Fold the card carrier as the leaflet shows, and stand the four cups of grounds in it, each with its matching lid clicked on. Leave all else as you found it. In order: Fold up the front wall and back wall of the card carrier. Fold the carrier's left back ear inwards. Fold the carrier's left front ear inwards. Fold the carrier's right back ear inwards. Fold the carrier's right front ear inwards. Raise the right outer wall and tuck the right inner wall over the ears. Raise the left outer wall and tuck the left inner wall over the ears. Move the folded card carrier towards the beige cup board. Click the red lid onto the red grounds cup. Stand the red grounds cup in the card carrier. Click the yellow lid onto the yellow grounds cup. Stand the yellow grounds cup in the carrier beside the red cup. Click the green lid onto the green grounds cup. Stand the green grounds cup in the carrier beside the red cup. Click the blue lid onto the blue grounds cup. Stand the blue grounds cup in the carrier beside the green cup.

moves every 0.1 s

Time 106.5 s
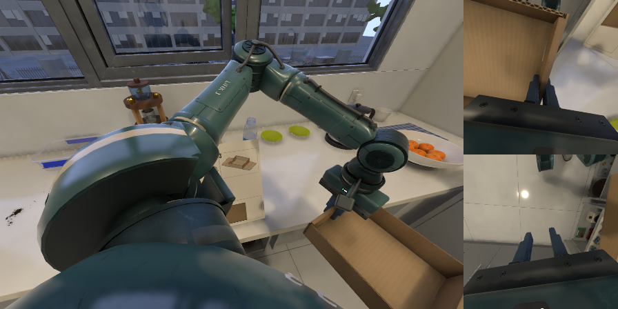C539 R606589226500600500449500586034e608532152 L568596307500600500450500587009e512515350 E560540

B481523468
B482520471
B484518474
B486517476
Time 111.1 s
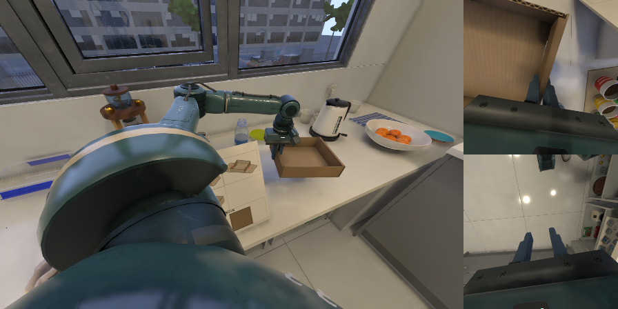C540 R606590226500600500449500586034e605532151 L545604374500600499400500494009e471539361 E560540

L474499522501483500500
L472499519501483500500
L471500517500483500500
L472506516500483499500
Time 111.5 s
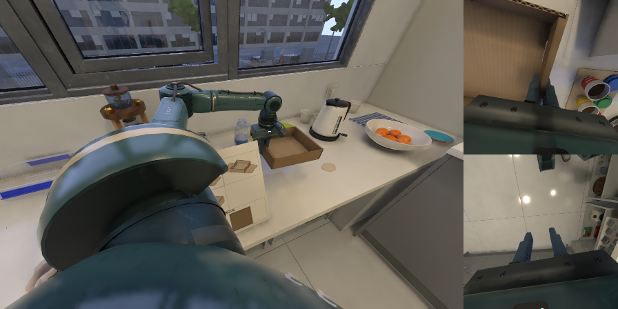C540 R606590226500600500449500586034e605532151 L532604384500600500405500468009e461539360 E560540

L478518513500487499500
L486530510500492500500
L494538505500496500500e505504502
L499541501
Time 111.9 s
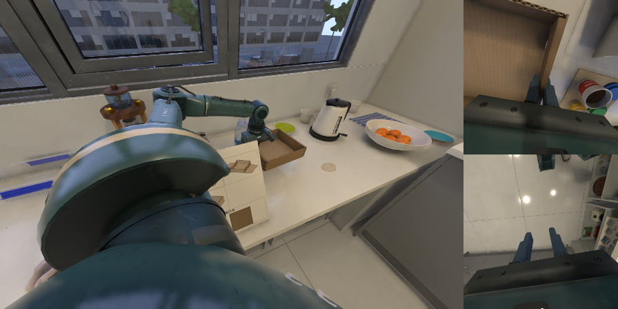C540 R606590226500600500449500586034e605532151 L525616388500600500411500455009e458541359 E560540

L501540500
L501536500
L501527500
L500518500
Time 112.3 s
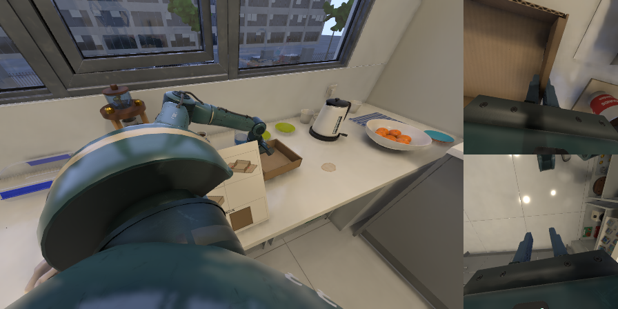C540 R606590226500600500449500586034e605532151 L525631388500600500411500455009e463544360 E560540

L500513500
L500510500
L500505500
hold
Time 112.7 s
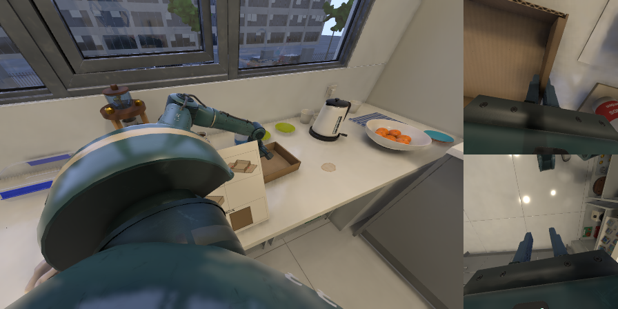C539 R606590226500600500449500586034e605532151 L525636388500600501411500455009e464546360 E560540

hold
L500501500499499500540
L500501500499499500540
L500500500499500500540
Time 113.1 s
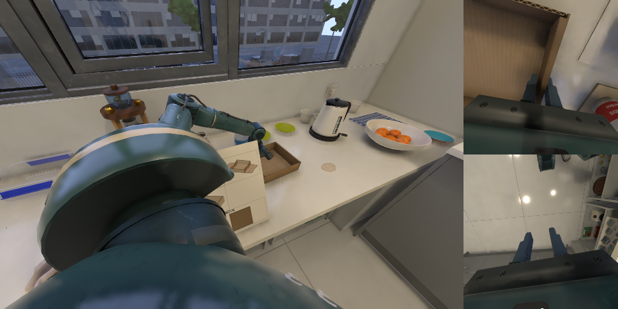C540 R606590226500600500449500586034e605532151 L525636388500600501411500454021e464546360 E560540

L500499500499500499540
L501499500500500499538
L500500500
hold
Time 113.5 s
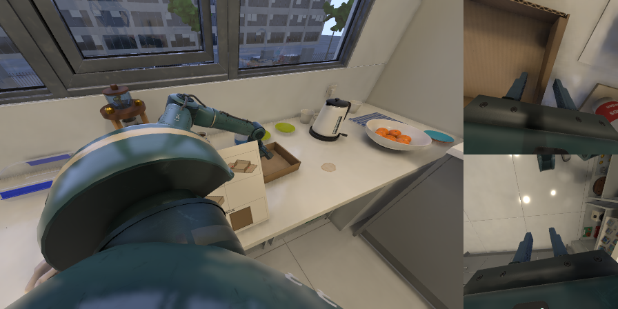C540 R606590226500600500449500586034e605532151 L525636388500600500411500454052e464546360 E560540

hold
hold
hold
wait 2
L500495500
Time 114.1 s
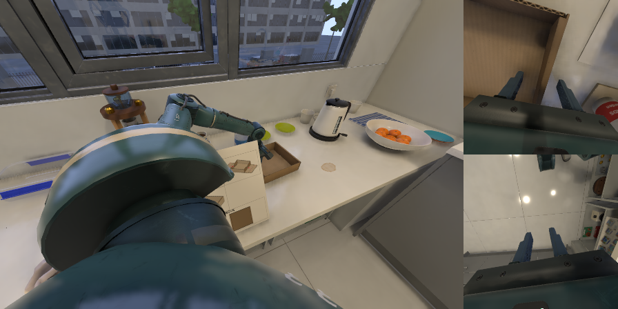C540 R606590226500600500449500586034e605532151 L525636388500600500411500454068e464546360 E560540

L500483500
L500471500
L500460499
L496455501500501500500
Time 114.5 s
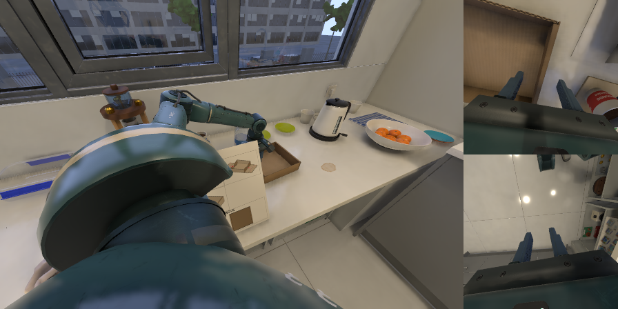C540 R606590226500600500449500586034e605532151 L525624388501600500411501454068e460543359 E560540

L486457505500504501500
L473466509499506501500
L461480513499509500500
L453491516500510500500
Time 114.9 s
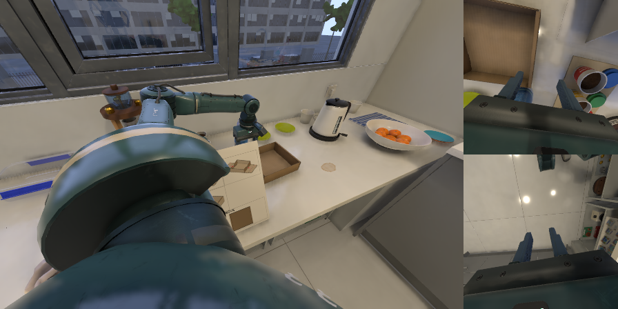C540 R606590226500600500449500586034e605532151 L517610391500600500408500460068e449539356 E560540

L450499516500509500500
L450503515500507500500
L450505514500506500500
Re501500500 L449507513500505500500e476500485
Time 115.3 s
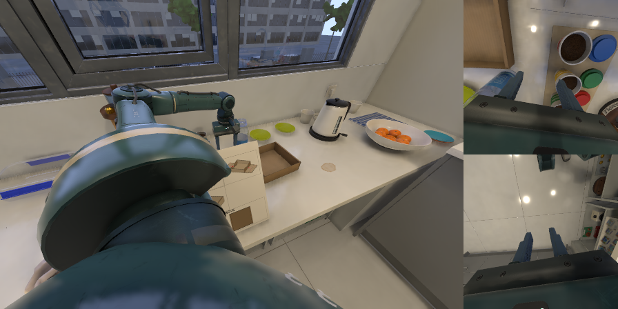C540 R606590226500600500449500586034e605532151 L495609398500600500404500473068e437537350 E560540

L449508514500505500500
L451508514500505500500
L449508513500505500500
L451507513500505500500
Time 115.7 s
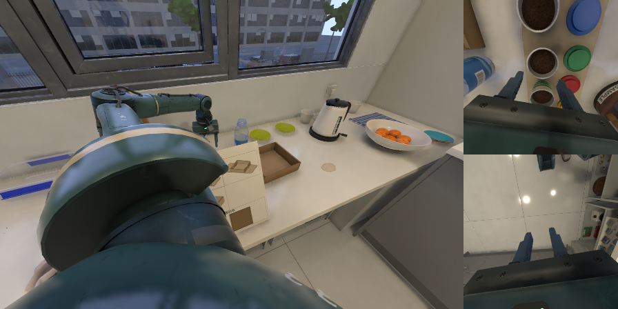C540 R606590226500600500449500586034e605532151 L469613404500600500402500481068e428538344 E560540

L450507514500506500500
L454506513501505500500
L463505510501504500500
L475504507
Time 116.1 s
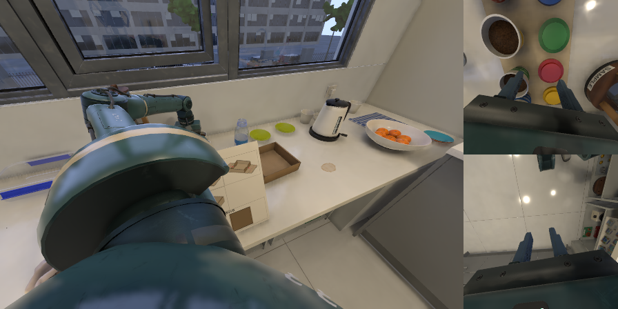C540 R606590226500600500449500586034e605532151 L449615409501600500401501489068e426537341 E560540

L489502503500501500500
L498500501
hold
hold
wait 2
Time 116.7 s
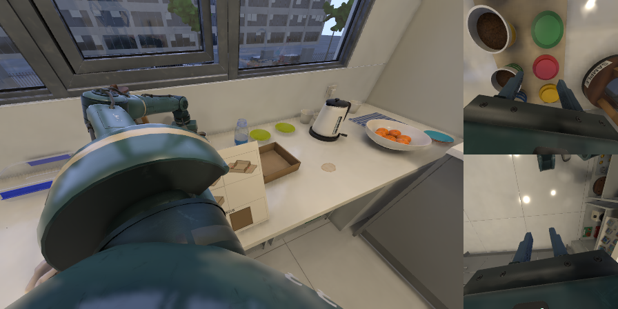C540 R606590226500600500449500586034e605532151 L446616410500600500401500490068e426537341 E560540

hold
L501500500
hold
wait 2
L493505500500500501500
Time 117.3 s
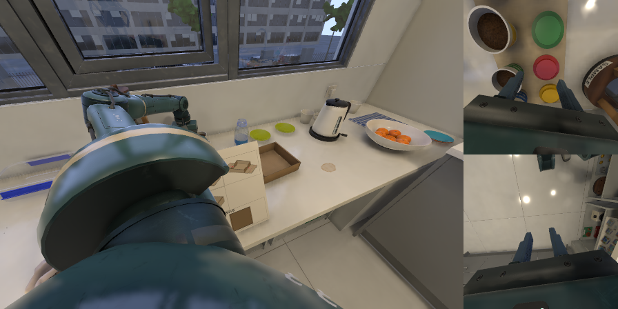C540 R606590226500600500449500586034e605532151 L446616410500600500401500490068e426537341 E560540

L488512500
L491523500
L497530501
L500530501
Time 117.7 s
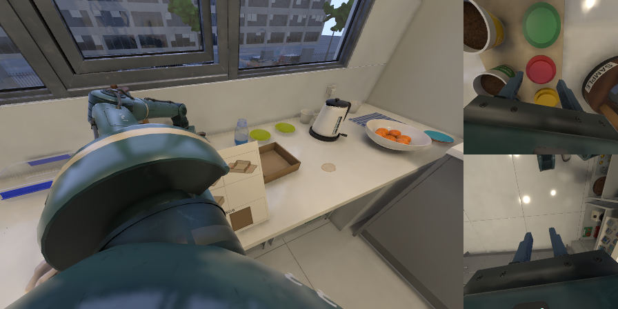C540 R606590226500600500449500586034e605532151 L442625410500600500401500490068e428538343 E560540

L500525500
L500518500
L500512500
L500506500
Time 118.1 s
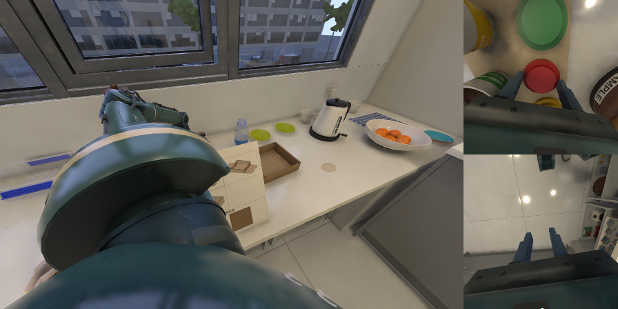C540 R606590226500600500449500586034e605532151 L442633410499600500401499490068e432539347 E560540

hold
hold
L500501500500500500484
hold
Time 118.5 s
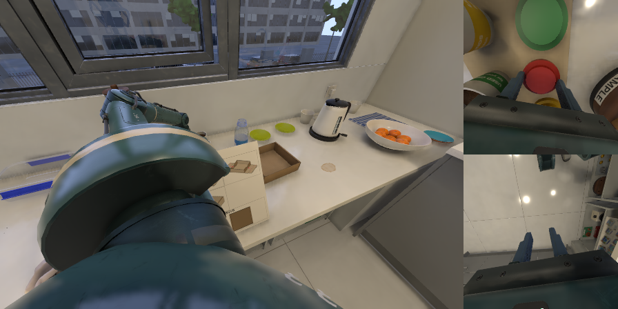C539 R606590226500600500449500586034e605532151 L442634411499600500401499490060e433539347 E560540

hold
hold
L501499500
L501490500500500499494
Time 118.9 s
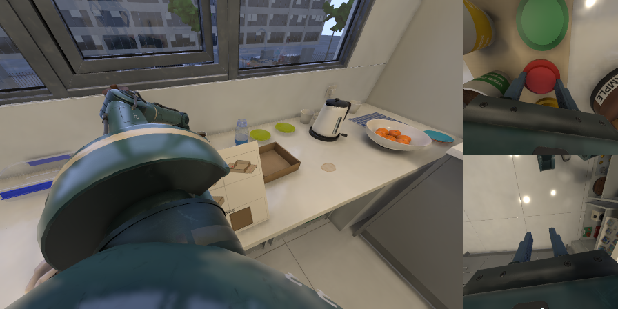C540 R606590226500600500449500586034e605532151 L442634410499600500401499490056e432539347 E560540

L499478500e487500490
L499465500e483499488
L501458499500501500500e483497487
L506458495500504501500
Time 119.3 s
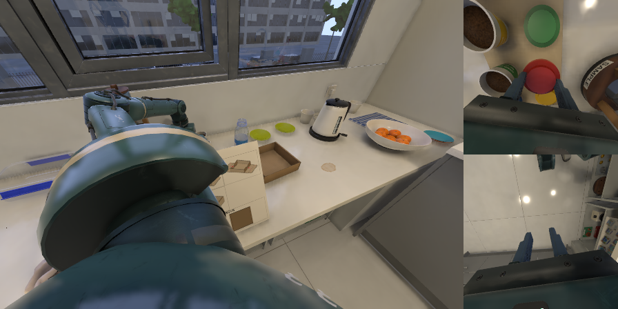C540 R606590226500600500449500586034e605532151 L443617410500600501400500491056e426538341 E560540

L513463491500508501500
L521476486499513500500
L526490482499516500500
L528498481500517500500
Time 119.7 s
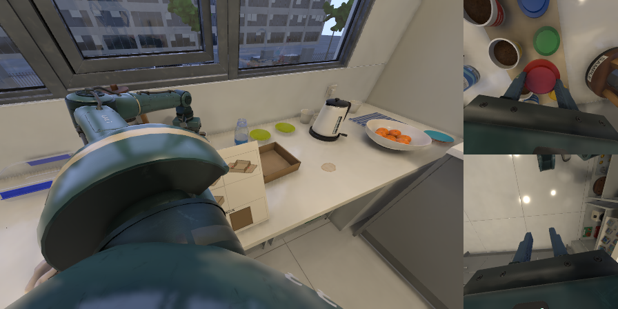C540 R606590226500600500449500586034e605532151 L453608404499600500401499512056e422536337 E560540

L529502482500517500500
L529502482500517500500
L529502482500517500500
L528503482500517500500
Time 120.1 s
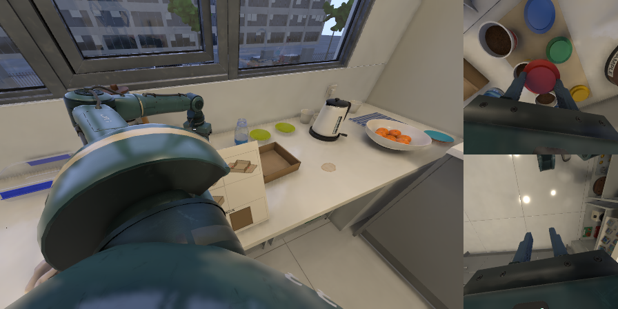C540 R606590226500600500449500586034e605532151 L466609396499600501407499537056e422535337 E560540

L528503482500517499500e502504503
L525502484499515499500
L520502487500512500500
L511501493500507500500
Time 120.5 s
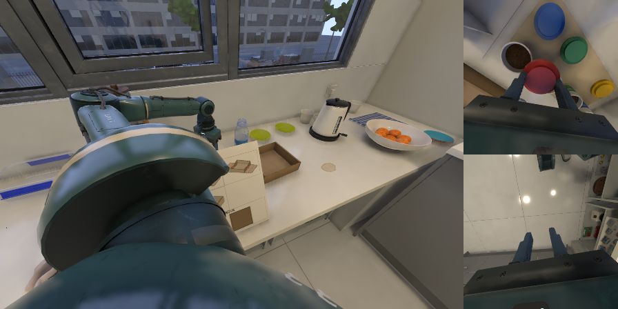C540 R606590226500600500449500586034e605532151 L476611389499600500417499556056e423536339 E560540

L503500498
hold
hold
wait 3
L506502492
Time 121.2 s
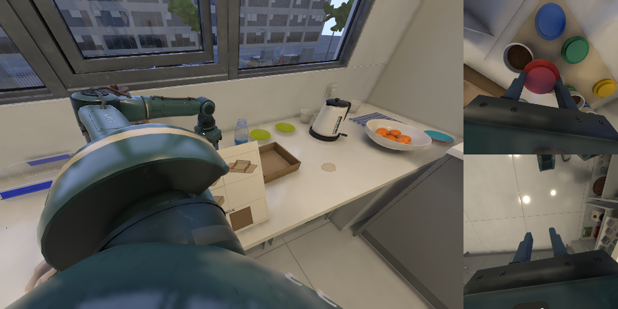C540 R606590226500600500449500586034e605532151 L476611389500600500417500556056e423536339 E560540

L513503483
L517504478
L518505477
L514508482
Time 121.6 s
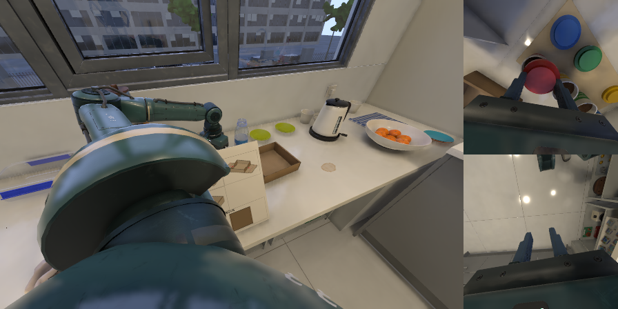C540 R606590226500600500449500586034e605532151 L484613379500600500417500556056e423536339 E560540

L508509490
L503510496
L501510499
L500510500
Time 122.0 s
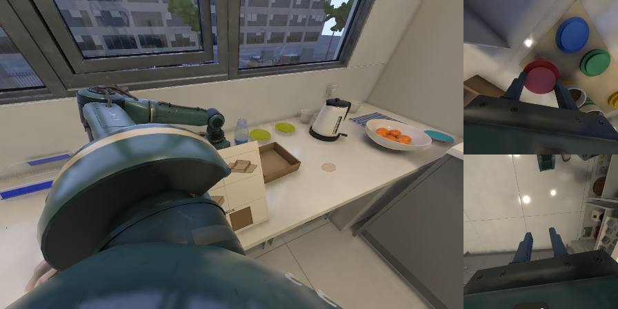C540 R606590226500600500449500586034e605532151 L485617378500600500417500556056e425536341 E560540

L500509500
L500510500
L500513500
L500513500
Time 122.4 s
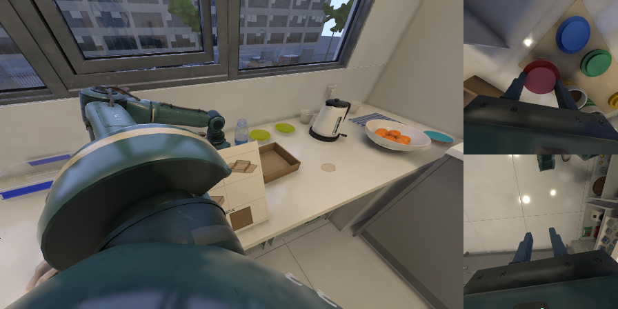C539 R606590227500600500449500586034e605532152 L485618378500600501417499556056e426536342 E560540

L500513500499500500500
hold
hold
L500505500
L500496500e496503497
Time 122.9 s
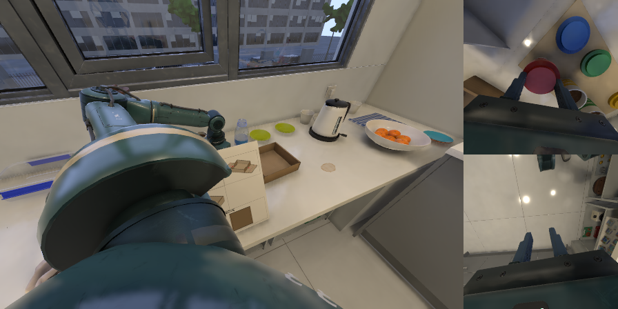C539 R606590226500600500449500586034e605532152 L485618378499600500417499556056e426536342 E560540

L500483500
L500470499
L499461499
L501457501500499500500
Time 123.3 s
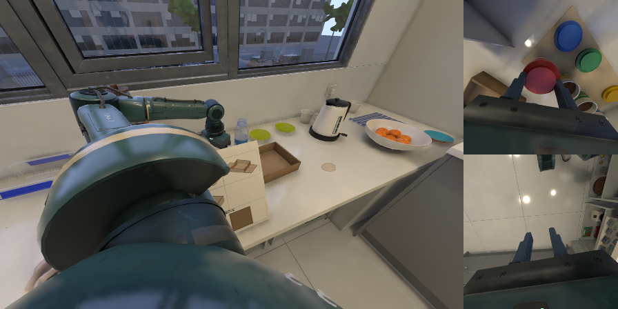C539 R606589226500600500449500586034e605532151 L485608378500600500417500556056e423536339 E560540

L507460505500495500500
L513466510500489500500
L518480514500485500500
L521492515500483500500
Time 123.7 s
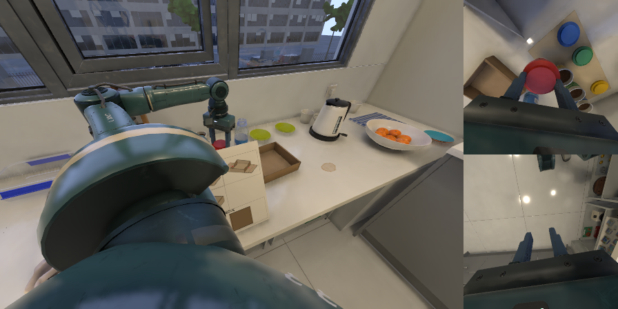C539 R606589226500600500449500586034e605532151 L491592382500600500410500543056e426536342 E560540

L521499516500483500500
L521502516500483500500
L522502515500483500500
L523502514500483500500
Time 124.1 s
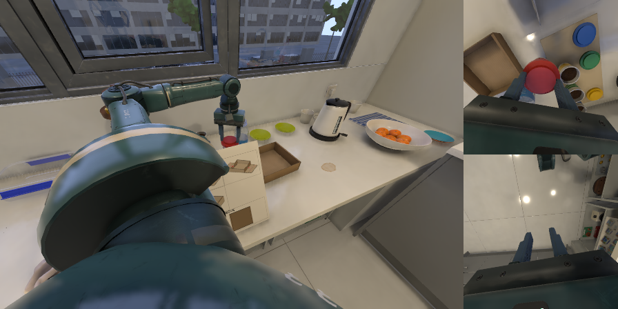C540 R606589226500600500449500586034e605532151 L500592388500600499402500517056e436537349 E560540

L525502511500483500500
L527501507501482500500
L532501501501482500500
L536502496500483500500
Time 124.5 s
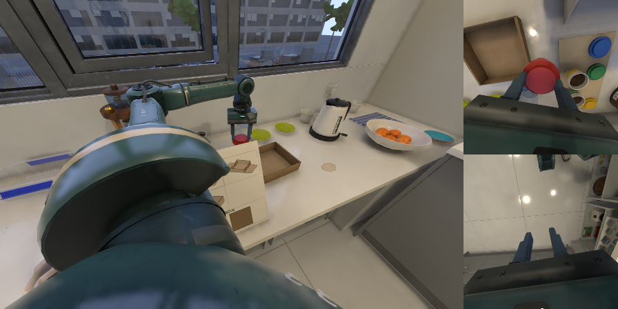C540 R606589226500600500449500586034e605532151 L513593392500600500401500490056e447538355 E560540

L539502492500483500500e530501512
L540501489500483500500e531500511
L541501488500483500500e533499510
L541502489500483500500
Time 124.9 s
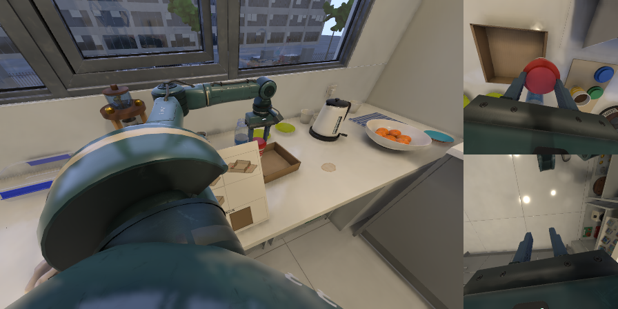C540 R606590226500600500449500586034e605532151 L528594388499600500405499467056e461538360 E560540

L534501490500485500500
L526501492500489500500
L515500496500494499500
hold
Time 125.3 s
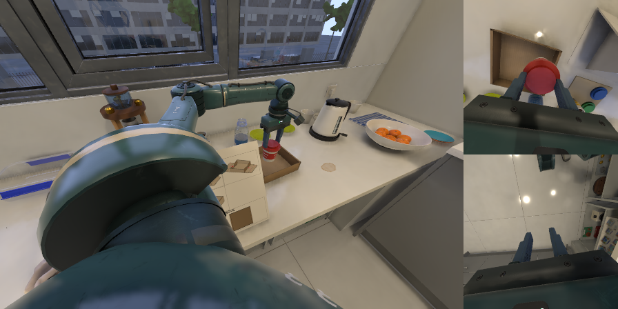C540 R606589226500600500449500586034e605532151 L542595384499600500414499449056e471539361 E560540

hold
hold
hold
L500512500
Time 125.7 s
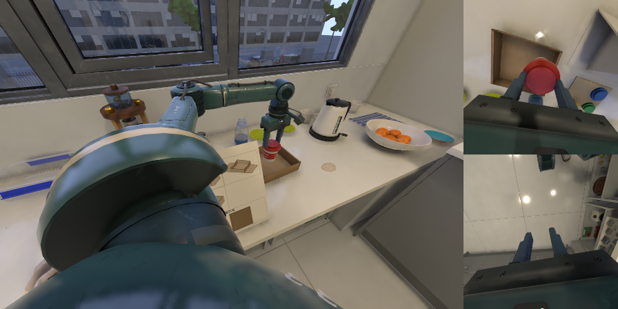C540 R606589226500600500449500586034e605532151 L543595384500600500414500449056e471539361 E560540

L501526500
L501535501
L501538501
L501535500
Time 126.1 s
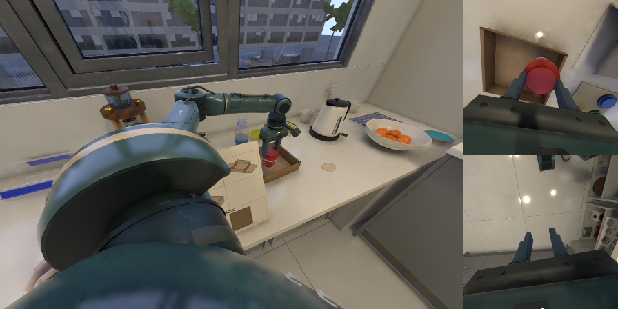C540 R606589226500600500449500586034e605532151 L543609384500600500414499449056e472543361 E560540

L500530500
L500522500
L500513500
L500506500
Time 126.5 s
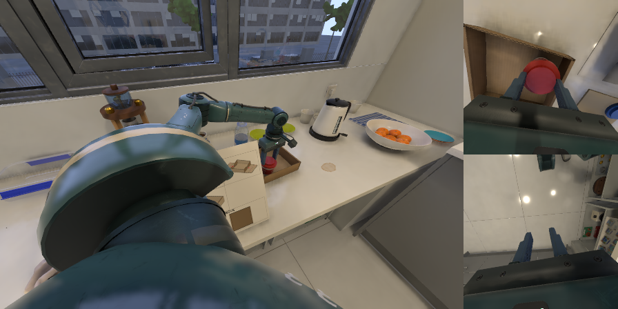C540 R606589226500600500449500586034e605532151 L543620384500600500414500449056e474546361 E560540

hold
hold
L500501500500499500511
hold
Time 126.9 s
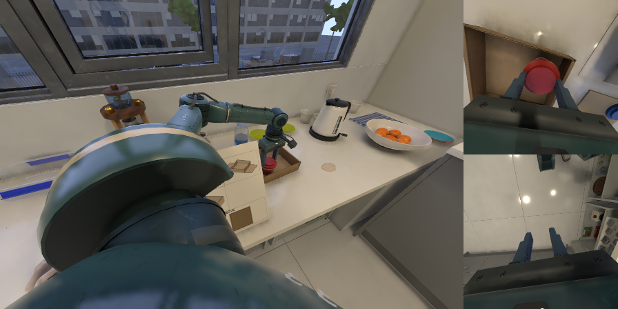C539 R606590226500600500449500586034e605532151 L543620384500600500414500449060e474546361 E560540

hold
hold
L499494500
L499483500e498491501
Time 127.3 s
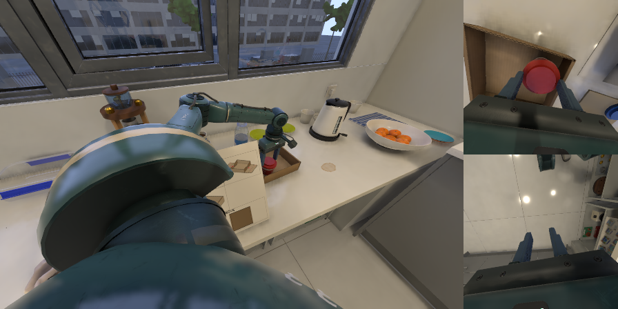C540 R606590226500600500449500586034e605532151 L543619384500600500414499448067e473546361 E560540

L494473502501500500500
L482469505502500501500
L469476509502499502500
L457489512503498502500
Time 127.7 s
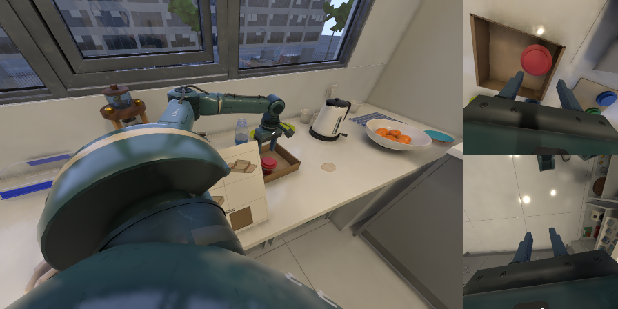C539 R606590226500600500449500586034e605532151 L535607387498600502415500448067e466541361 E560540

L451499513503498502500
L449502514503498502500
L450502515503498503500
L451503516503499503500
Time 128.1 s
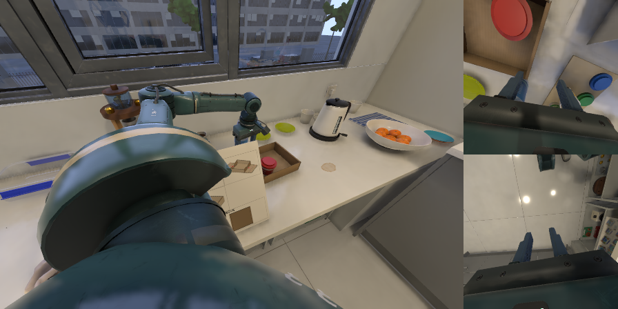C540 R606590226500600500449500586034e605532151 L513607393495600507416499445067e449539356 E560540

L452504518503499502500
L452504520503498502500
L452505522503498502500
L454505522502499502500
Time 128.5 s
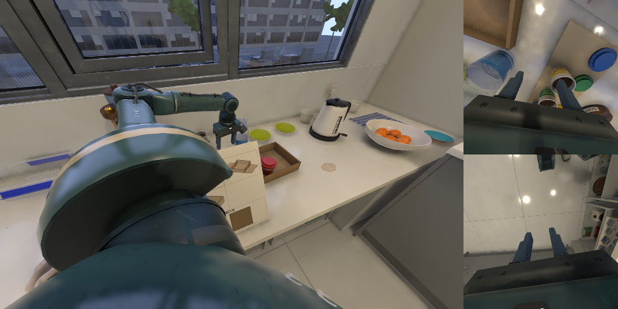C540 R606590226500600500449500586034e605532151 L491609402491599512418500443067e437537350 E560540

L454505522502499502500
L453505522503498501500e484499491
L453506522503498501500
L454505522503499502500
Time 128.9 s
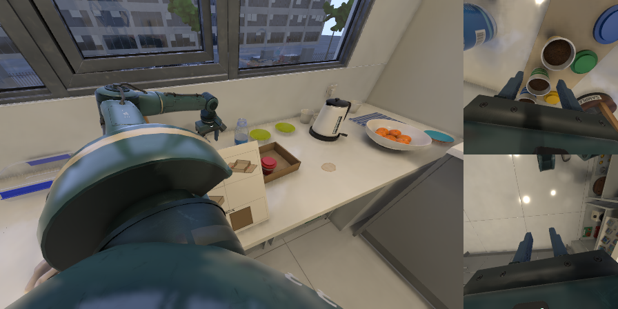C540 R606589226500600500449500586034e605532151 L470611411489598515419500441067e431536346 E560540

L453505522502499502500
L453505522502499502500
L452506522503498502500
L454505522503498501500
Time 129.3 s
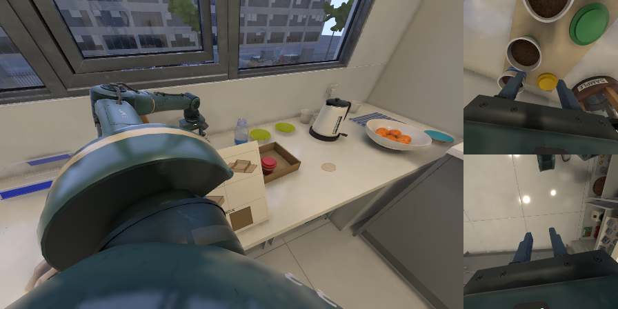C540 R606589226500600500449500586034e605532151 L448613421486597518420499440067e429535344 E560540

L459504520502499501500
L468503516502499502500
L480502510
L492501504
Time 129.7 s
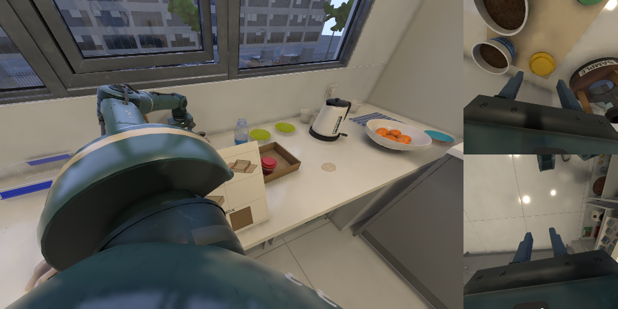C540 R606589226500600500449500586034e605532151 L433614428483596520421499439067e432536346 E560540

hold
hold
hold
hold
L498508502
